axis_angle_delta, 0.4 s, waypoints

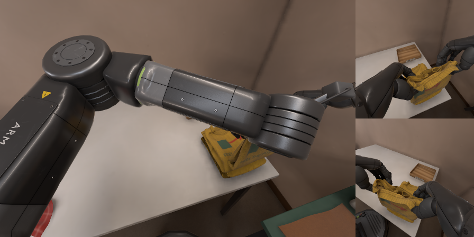R 398 -315 1026, -25 39 -89, 90 43 -6, 7, tips 16 43 122, 21 67 124, 4 63 125, -12 71 121, -28 64 109. L 359 -214 1025, 7 -45 -89, -96 -27 6, 10, tips 15 -42 122, 21 -63 125, 4 -71 124, -12 -63 122, -27 -66 109. Base. Head 0 42. Camera 110 -4 1349, 70 0 -72, 0 -100 0

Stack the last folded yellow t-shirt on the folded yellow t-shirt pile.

right position: 0.2 0.1 -3.1; rotation: 0.18 -0.98 -0.01 1.0; gripper: 0.5; thumb: 0.0 0.1 -0.1; index: 0.0 -0.1 0.0; middle: 0.0 -0.1 0.0; little: 0.0 0.0 0.0
left position: 0.3 0.1 -3.1; rotation: 0.12 -0.99 0.01 0.9; gripper: 0.6; thumb: 0.1 -0.2 0.0; index: 0.1 0.2 0.0; middle: 0.0 0.0 0.0; ring: 0.0 -0.1 0.0; little: 0.0 0.0 0.0
base: 0.0 0.0 0.0
head: -0.2 0.0
